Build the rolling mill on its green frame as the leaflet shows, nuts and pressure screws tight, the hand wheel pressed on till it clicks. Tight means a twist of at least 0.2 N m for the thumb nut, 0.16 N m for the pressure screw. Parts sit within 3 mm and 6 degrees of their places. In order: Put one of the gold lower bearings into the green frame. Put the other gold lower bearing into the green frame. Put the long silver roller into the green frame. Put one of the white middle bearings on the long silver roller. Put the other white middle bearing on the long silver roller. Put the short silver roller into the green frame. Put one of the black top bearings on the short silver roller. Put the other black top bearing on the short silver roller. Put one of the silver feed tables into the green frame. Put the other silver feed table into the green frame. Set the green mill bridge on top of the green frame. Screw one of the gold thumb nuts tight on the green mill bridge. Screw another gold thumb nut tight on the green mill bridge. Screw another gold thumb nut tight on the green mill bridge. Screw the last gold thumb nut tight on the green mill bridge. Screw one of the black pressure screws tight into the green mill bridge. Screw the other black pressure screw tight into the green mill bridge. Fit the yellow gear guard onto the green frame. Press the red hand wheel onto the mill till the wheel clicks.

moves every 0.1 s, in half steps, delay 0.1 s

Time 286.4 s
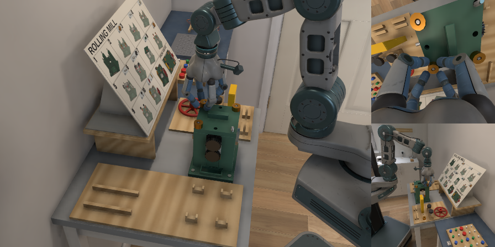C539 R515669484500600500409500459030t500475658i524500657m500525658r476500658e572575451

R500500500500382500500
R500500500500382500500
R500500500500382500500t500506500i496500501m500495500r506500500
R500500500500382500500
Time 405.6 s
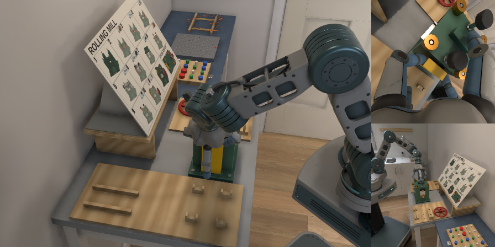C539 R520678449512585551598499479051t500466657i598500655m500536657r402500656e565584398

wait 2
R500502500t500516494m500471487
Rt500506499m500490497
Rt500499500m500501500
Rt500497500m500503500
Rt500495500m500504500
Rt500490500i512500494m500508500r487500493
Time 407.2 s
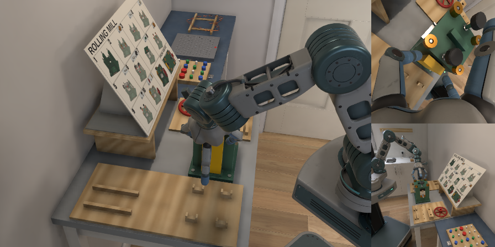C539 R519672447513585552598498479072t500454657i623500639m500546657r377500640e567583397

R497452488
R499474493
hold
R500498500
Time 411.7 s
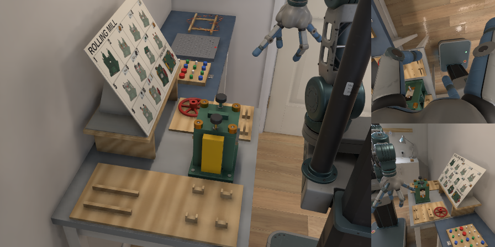C539 R587654535500600500538500407072t500454657i624500638m500546657r376500638e593576464

B503500467
B502500476
R498500499 B501500485
hold
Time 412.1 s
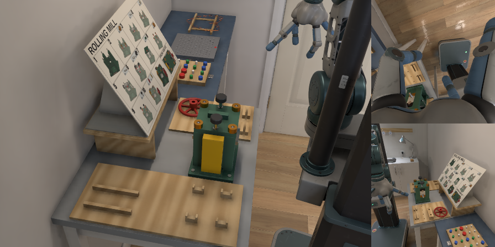C539 R599654540500600500527500404072t500454657i624500638m500546657r376500638e597576469

B501500503
B503500513
B506500523
R498498499 B509501532
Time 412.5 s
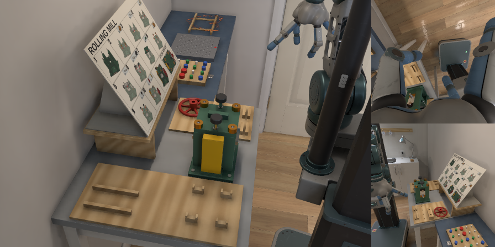C539 R599654540500600500528500404072t500454657i624500638m500546657r376500638e597576469

B511501539
R498500499 B512501546
B514501552
R500500500500498500500 B516501559
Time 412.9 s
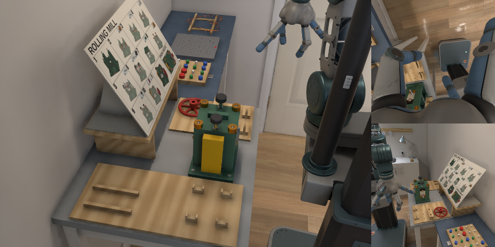C539 R587653540500600500539500408072t500454657i624500638m500546657r376500638e594576469

R500500500 B518501565
B519501570
B520502573
B521502576
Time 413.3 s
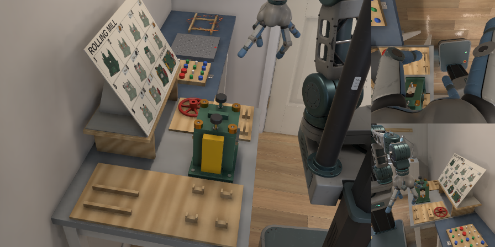C539 R568653536500600500558500418072t500454657i624500638m500546657r376500638e589576468

B521502577
R500500500 B521502577
B521502578
B521502576
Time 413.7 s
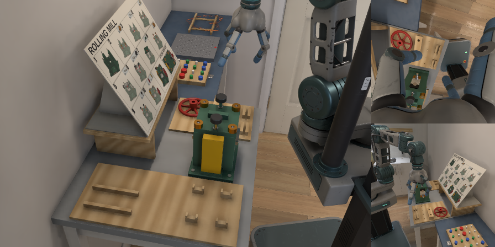C539 R549654528500600500574500432072t500454657i624500638m500546657r376500638e583576466

B520502573
B519502570
B517502565
B515502559
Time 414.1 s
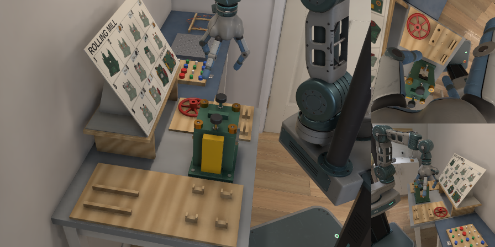C539 R528654513500600500589500454072t500454657i624500638m500546657r376500638e578576463

B514501553
B512501547
R499500502 B510501540
B508501532
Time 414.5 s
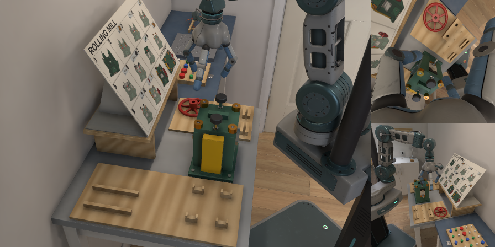C539 R518654501500600500595500469072t500454657i624500638m500546657r376500638e575576460

B505501522
R501500503 B503501513
hold
R501500503
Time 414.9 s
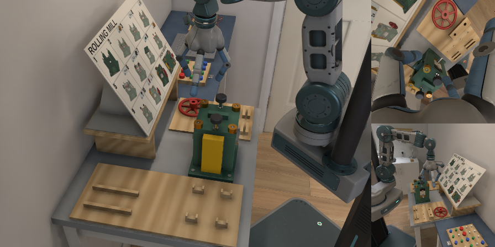C539 R514654496500600500597500475072t500454657i624500638m500546657r376500638e574576459

R502500501500502500500
hold
hold
hold
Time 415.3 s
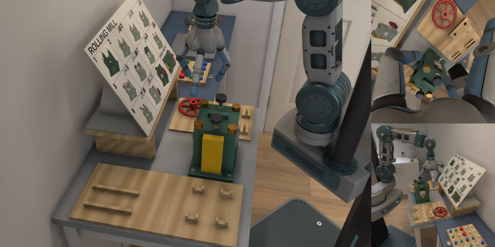C539 R514654496500600500597500475072t500454657i624500638m500546657r376500638e574576458

hold
hold
Rt500495502i497500503m500505502r503500503
Rt500481504i489500509m500519504r511500509
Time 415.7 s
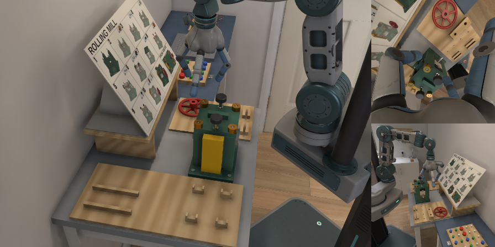C539 R514654496500600500597500475072t500454657i624500638m500546657r376500638e574576458

Rt500465503i478500515m500532503r522500515
Rt500464499i474500516m500535500r526500516
Rt500475497i480500511m500531496r520500511
Rt500486496
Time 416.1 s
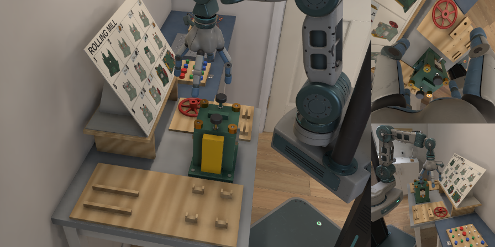C539 R514654496500600500597500475144t500416660i601500654m500579661r399500654e574576458

Rt500493498i495500502
hold
R501500503t500502500i495500500m500497499r505500500
R499512513500486500500t500512500i488500500m500488500r513500500
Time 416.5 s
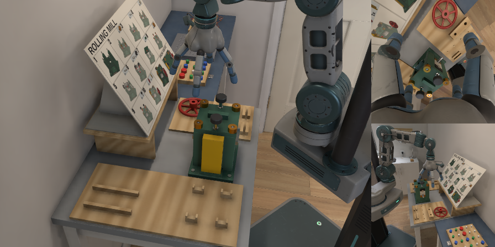C539 R514654496500600500597500475160t500406657i594500657m500593658r406500658e574576458

R496526524503466499500t500512500i488500500m500488500
R492538536503438497500t500511500i488500500m500488500r511500500
R491546544505416498500t500511500i489500500m500489500r511500500
R492548547506404496500t500511500i489500500m500489500r511500500
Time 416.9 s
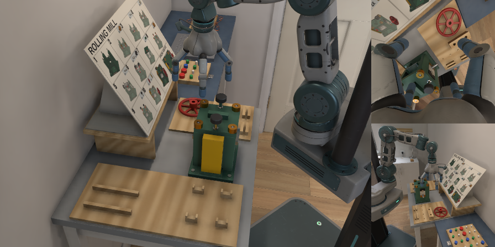C539 R513660502501600502600499508138t500421658i579500658m500578658r420500658e571576461

R493548545507400494500t500511500i489500500m500489500r511500500
R491546544507398494500t500511500i489500500m500489500r511500500
R493548545506398492500t500511500i489500500m500489500r511500500
R492546547507398490500t500511500i489500500m500489500r511500500
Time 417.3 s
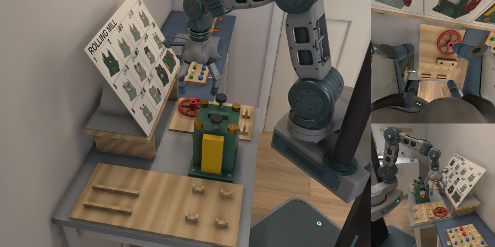C539 R511670512502600507569493573110t500436658i566500658m500565658r434500658e565578467

R491548544505398489500t500512500i489500500m500489500r511500500e469516525
R491548544505400489500t500512500i488500500m500488500r511500500e469520525
R493546545506400487500t500512500i488500500m500488500r512500500
R491550549504402486500t500512500i488500500m500488500r512500500
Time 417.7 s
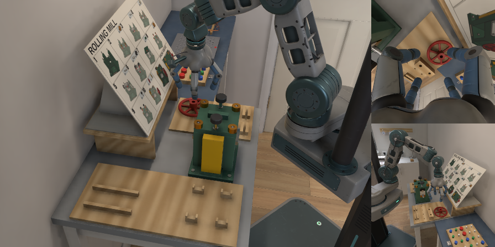C539 R509680521503599512500487599082t500451658i553500658m500552658r447500658e558581473

R490558551504408486500t500513500i488500500m500487500r513500500
R493560539502436490500t500513500i487500500m500487500r513500500
R497554521502468495500t500506500i487500500m500487500r513500500
R499534506t500505500i494500500m500494500r506500500
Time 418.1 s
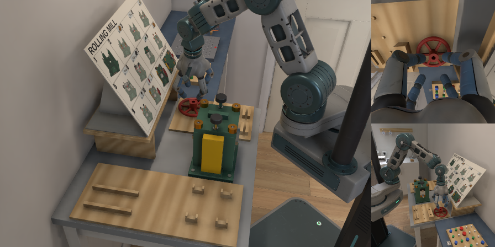C539 R508692531504599516447488584051t500467658i538500658m500537658r462500658e551585482

R500514500502498501500i494500500m500495500r507500500
Rt500506498i493500497m500492497r508500497
Rt500501500i497500500m500498500r503500500
Ri499500500r501500500
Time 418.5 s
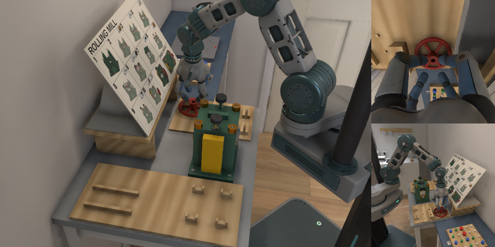C539 R508695531504598517445488582037t500472657i529500657m500528657r471500657e549587483

R500504500m500502501
R500516500
R500528500500498500500
R500532500
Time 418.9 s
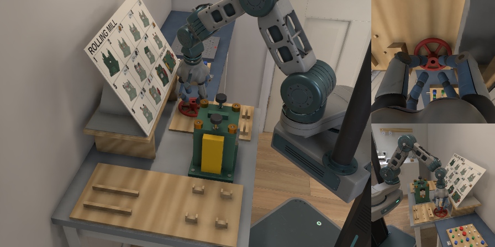C539 R508698531504598517445488583040t500470658i530500657m500529658r471500657e548587484

R500528500
R500524500
R502518501
R502510501
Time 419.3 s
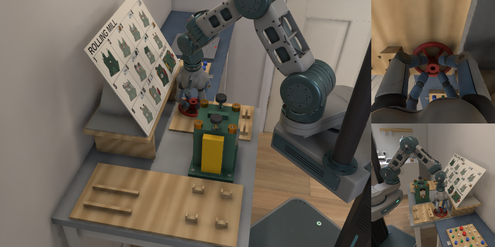C539 R508703531504598517444488582040t500470658i530500657m500530658r471500657e546590486

hold
hold
Rt500506500i495500500m500495500r505500500
hold
Rt500506500i495500500m500495500r505500500
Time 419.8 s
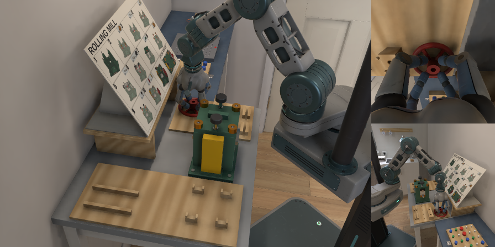C539 R508704531503598517444488582035t500473658i527500657m500527658r473500658e545590486

Rt500506500i495500500m500494500r505500500
Rt500506500i495500500m500495500r505500500
Rt500501499i499500500m500499500r502500500
R499500502t500509495i489500495m500488494r511500495
Rt500518490i476500486m500475485r524500486
Rt500525486i465500478m500464477r535500478
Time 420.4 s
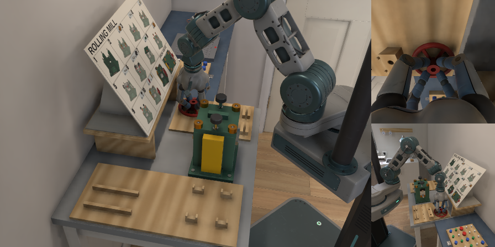C539 R508704531503598517444488582026t500478658i523500658m500523658r477500658e545590486

Ri467500479m500466478r533500479
Rt500523487m500466478
hold
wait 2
R500488500
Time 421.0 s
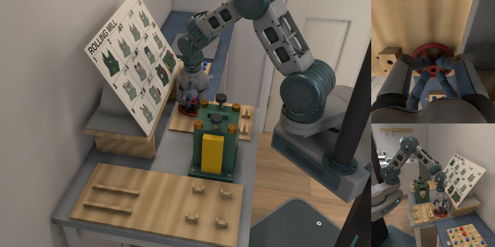C539 R508704531503598517444488582024t500480657i522500657m500522657r479500657e545590486

R500476500
R500468500
R500468500
R500478500
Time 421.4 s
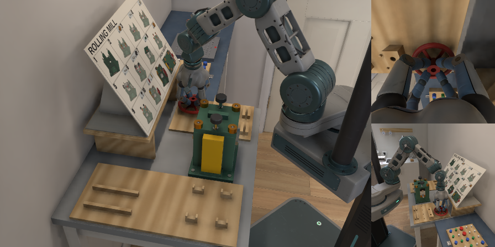C539 R508700531503598517444488582023t500480657i522500657m500522657r479500657e547588485

hold
hold
hold
R506482492490498502500
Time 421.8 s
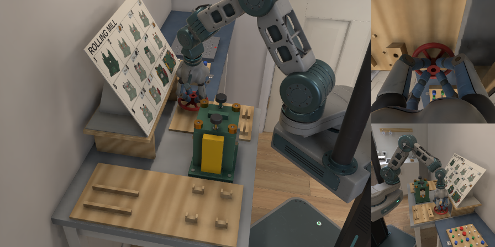C539 R508698531503598517444488582023t500480657i522500657m500522657r479500657e548587484

R512466483480496504500
R517454477470496508500
R519452471460492510500
R522460475456490511500
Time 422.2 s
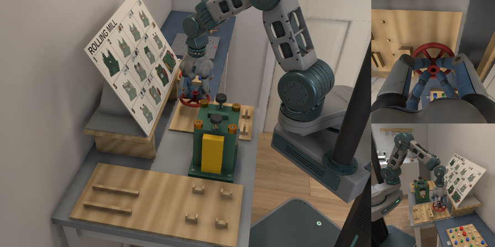C539 R510691526499600501442498582023t500480657i522500657m500522657r479500657e553584485

R523470478453490512500
R522480479452492513500
R522486481451492515500
R524492480451490517500
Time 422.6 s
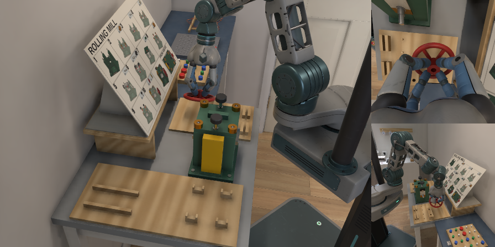C539 R514685521491595470436518575023t500480657i522500657m500522657r479500657e558582495

R524498480451490517500
R526504481452492518500e509540601
R526506481452492518500e508552603
R526508481452494520500e513556607
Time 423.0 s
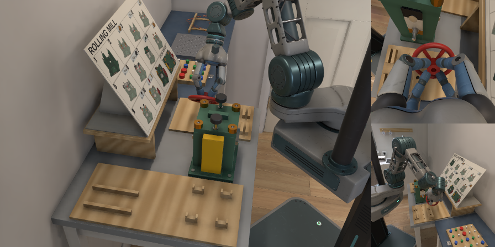C539 R519684516483578440428532562023t500480657i522500657m500522657r479500657e560588514

R526510481452494520500
R527510479453494521500
R527510479453494521500t500522488i467501478m501465477r532501479
R530512478453496521500
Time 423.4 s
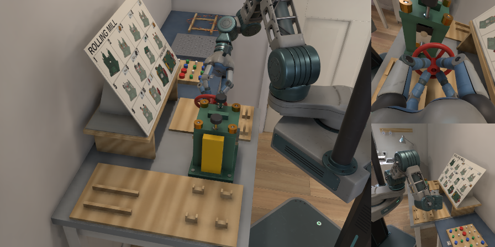C539 R524686511477551417420539546023t500480657i522500657m500522657r479500657e563600535

R530512478456496520500e515578597
R530516472461498518500e515572584
R529522469467498514500e514572561
R518532475481498509500e504560539
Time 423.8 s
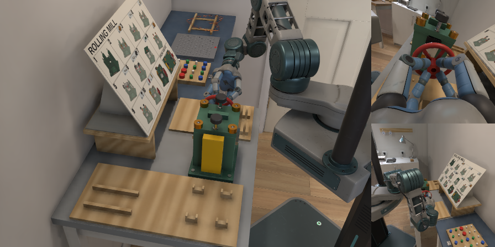C539 R530688505474520406414540532023t500480657i522500657m500522657r479500657e567616554

R506538483
R499526493500500500500
R499510497
hold
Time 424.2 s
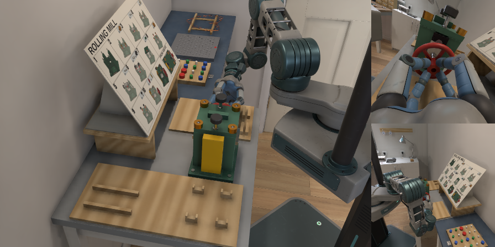C539 R531694502474514404413539529023t500480657i522500657m500522657r479500657e567626560

hold
hold
R502500501498500495500
R503500499496502489500
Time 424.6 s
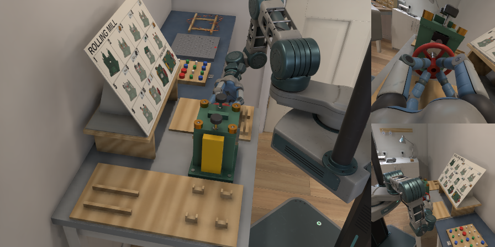C539 R531694502475515404413539529023t500480657i522500657m500522657r479500657e567625559

R500500496496502489500
R500500491497502492500
R499500488
R499500488t500521489i467501479m501465477r532501479
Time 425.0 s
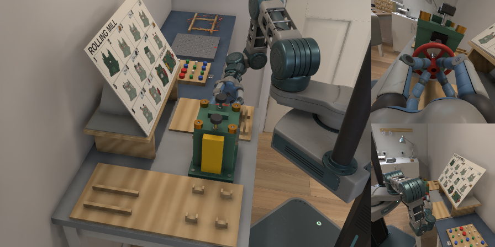C539 R531694501474514404416546529023t500480657i522500657m500522657r479500657e567626560

Ri467501479m501465477r532501479
Ri467501479m501465477r532501479
Ri467501479m501465477r532501479
R500500500i467501479m501465477r532501479
Ri467501478m501465477r532501479
R499500497i467501478m501465477r532501479
R499498493i467501478m501465477r532501479
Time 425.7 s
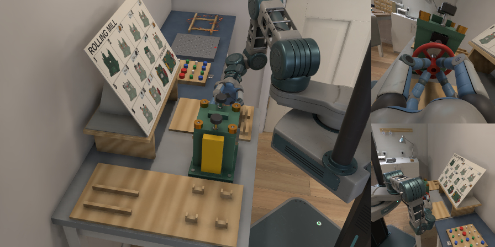C539 R531694500474514404416546529023t500480657i522500657m500522657r479500657e566625559

R498498486i467501478m501465477r532501479
R498500484i467501479m501465477r532502479
R498500484i467502479m501465477r532502479
R498498486i467502478m502465477r532502479
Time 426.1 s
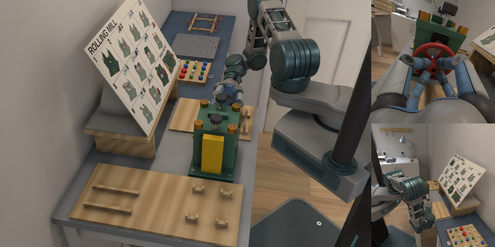C539 R530694497474514404416546529023t500480657i522500657m500522657r479500657e565625558

R498500486i467502478m502465477r532502479
R497500483i467502478m502465476r532502479
R497500483i467502478m502465476r532502479
Ri467502478m502465476r532502479
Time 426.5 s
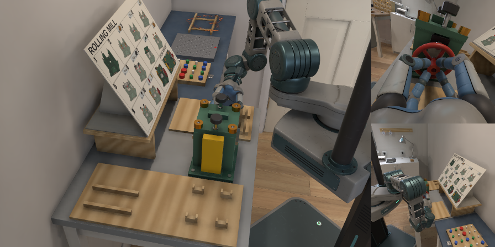C539 R530694496474514405416546530023t500480657i522500657m500522657r480500657e565624557

R497500488i467502479m502465477r532502480
R499500493i467502479m502465477r532502480
R499500497i467502479m502465477r532502480
R499500502i467502479m502465477r532502480
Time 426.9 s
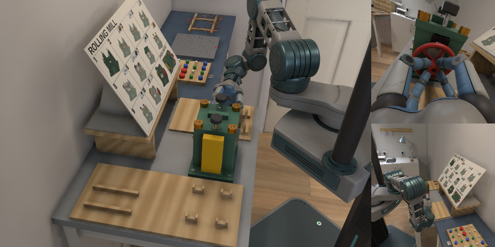C539 R530694496474514404416546529023t500480657i522500656m500522657r480500657e565624557

R502500505i467502479m502465477r532502480
R502500510i467502478m502465476r532502479
R501500512i467502478m502465476r532502479
R502500510i467502478m502465476r532502479
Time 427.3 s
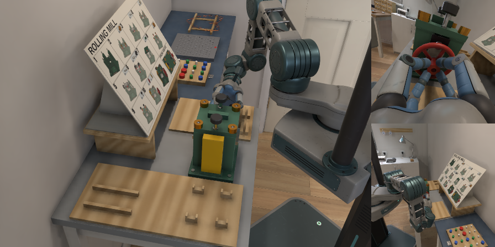C539 R530694496475514404416546529023t500480657i522500656m500522657r479500657e565625557

Ri467502478m502465476r532502479
R503500508i467502478m502465476r532502479
Ri467502478m502465476r532502479
Ri467502478m502464476r532502479
R500500504i467502478m502464476r532502479
R500500500t500515493i474502485m502472484r525502486
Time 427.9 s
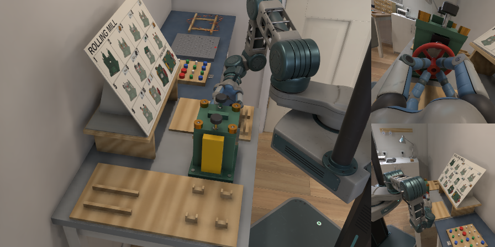C539 R530694496475514404416546529023t500480657i522500656m500522657r479500657e565625558

Rt500505498i491501496m501490496r509501496
Rt500499500i501500500m500501500r499500500
R500500500t500497500i503500500m500503500r497500500
Rt500495500i504500500m500505500r495500500
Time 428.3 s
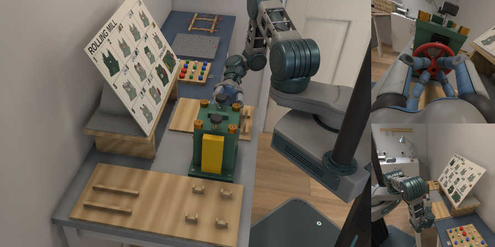C539 R530694496474514404416546529027t500478657i524500657m500524658r478500657e565625558

Rt500492500i508500500m500507500r492500500
Ri506500500m500505500
Ri503500500r496500500
R501498503
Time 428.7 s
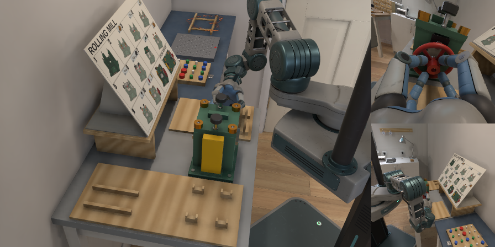C539 R530694496474514404416546529041t500470657i530500657m500530658r470500657e565625557

R502494514
R506484525
R513466530
R518450528
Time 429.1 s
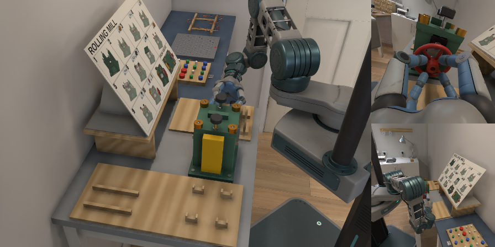C539 R531693499474514404416546529042t500470657i530500657m500531658r470500657e566624558

R516448523
R513458515
R507476508
R504490502
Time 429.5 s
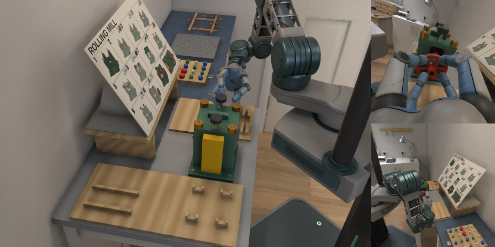C539 R534682504474514405416546530042t500470657i530500657m500531658r470500657e570616559

hold
hold
R500490504507500499500
R500480509517500497500
R501464512527500494500
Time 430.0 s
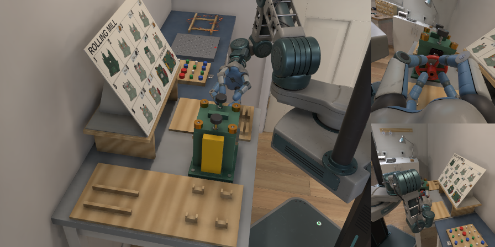C539 R534681504474516405416546530042t500470657i530500657m500531658r470500657e571613558

R504454515535500491500
R505448518539498491500
R503448517538498493500
R502460514531500494500
